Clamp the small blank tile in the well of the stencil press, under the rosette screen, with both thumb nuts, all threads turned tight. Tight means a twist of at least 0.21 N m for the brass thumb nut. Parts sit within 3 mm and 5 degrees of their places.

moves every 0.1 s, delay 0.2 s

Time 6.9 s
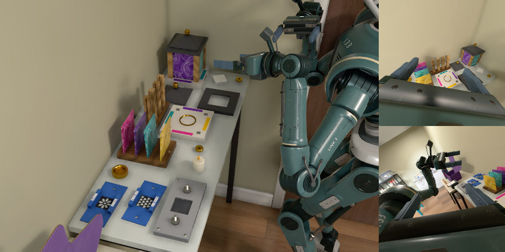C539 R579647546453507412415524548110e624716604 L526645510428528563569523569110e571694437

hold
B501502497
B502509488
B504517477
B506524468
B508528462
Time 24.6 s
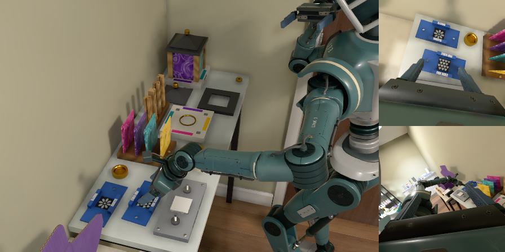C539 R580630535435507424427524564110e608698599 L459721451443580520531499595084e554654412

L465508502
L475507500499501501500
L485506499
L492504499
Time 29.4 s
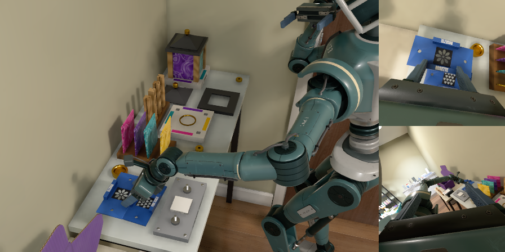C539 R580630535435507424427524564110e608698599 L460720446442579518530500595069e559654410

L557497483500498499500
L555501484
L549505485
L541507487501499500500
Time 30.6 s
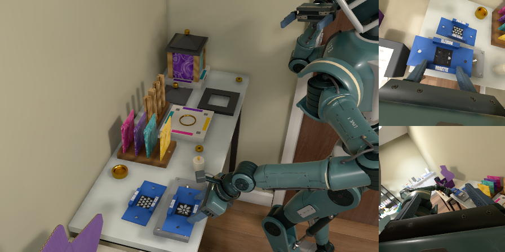C539 R580630535435507424427524564110e608698599 L500722434441579517527499596069e598648404

hold
L500500501
L499500504
L498501509
L498502515
L497503519
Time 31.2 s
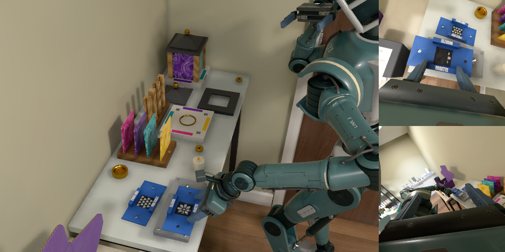C539 R580630535435507424427524564110e608698599 L500722435441579517527499596069e598648404

L496504522
L497504521
L498505517
L499506511
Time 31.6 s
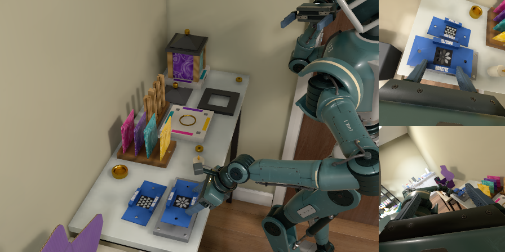C539 R580630535435507424427524564110e608698599 L498724444441579517527499596069e593653403

L499506506500500500500
L500507502
L500507500
L500505500
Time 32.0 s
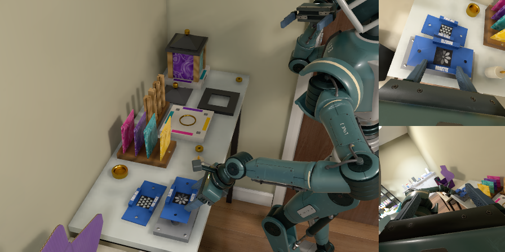C539 R580630535435507424427524564110e608698599 L498726448441579517527499596069e591655403

L500503500
hold
hold
L500500500
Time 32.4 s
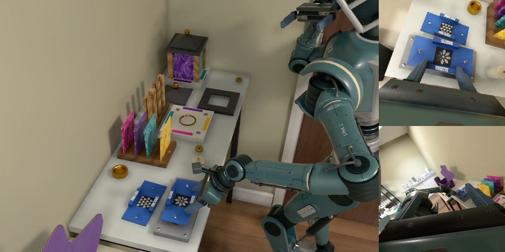C539 R580630535435507424427524564110e608698599 L498729448441579517527499596069e591656403

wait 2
L500500500
L500502500
L500504500
L500505500
L500506500
L500506500
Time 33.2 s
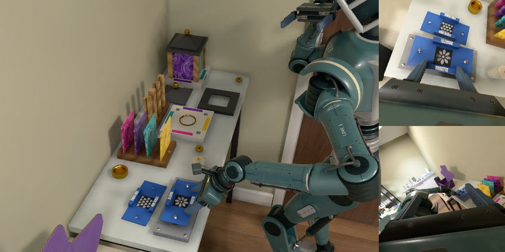C539 R580630535435507424427524564110e608698599 L498729448441579517527499596069e590657403

L500504500
L500503500500500500515
hold
hold
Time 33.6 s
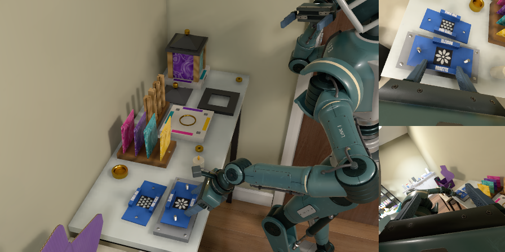C539 R580630535435507424427524564110e608698599 L498732448441579517527499596069e590658403

hold
hold
hold
L500497499
L500492500
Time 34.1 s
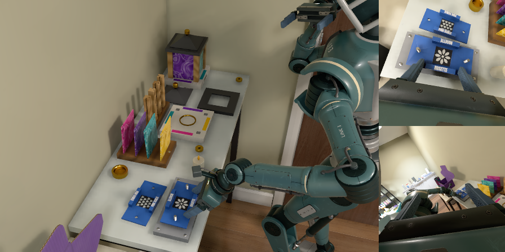C539 R580630535435507424427524564110e608698599 L498732448441579517527499596084e590658403

L500483504
L501476510500500500460
L502470521499501499500
L503467533499503497500
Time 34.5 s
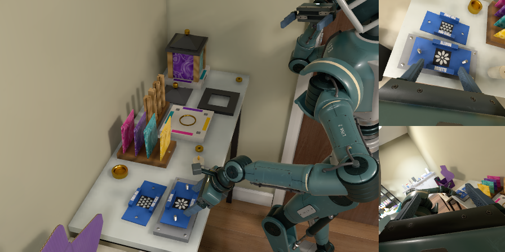C539 R580630535435507424427524564110e608698599 L498728448441579517527499596084e590656403

L504470544498506494500e475497501
L506476551496510492500e461500504
L507483557494515489500
L508491558492518486500
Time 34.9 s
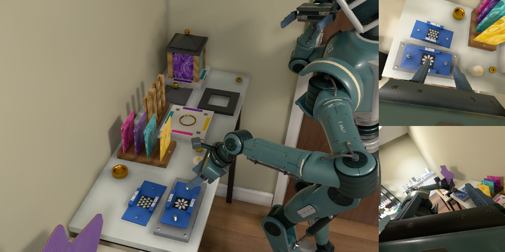C539 R580630535435507424427524564110e608698599 L500714464447583518533500594047e580654404

L509499558490521484500
L509506558487524484500
L509510557486525484500
L509513554486525484500
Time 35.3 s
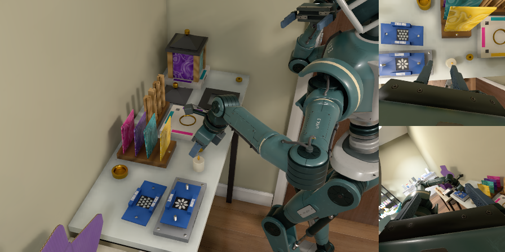C539 R580630535435507424427524564110e608698599 L503710486468593519555502584044e558653410

L507516544488521486500
L506519533490516490500e464506544
L504523520494509494500
R500500500 L501524509498504498500
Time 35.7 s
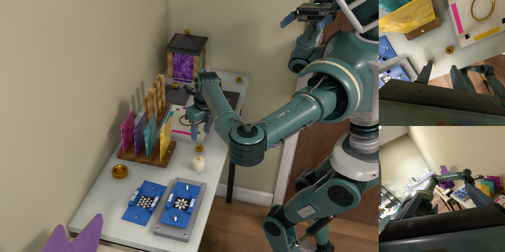C539 R580630535435507424427524564110e608698599 L507717510496600503582501557044e526658437

L500524502
L500521500
L500515500500500500500
L500508500
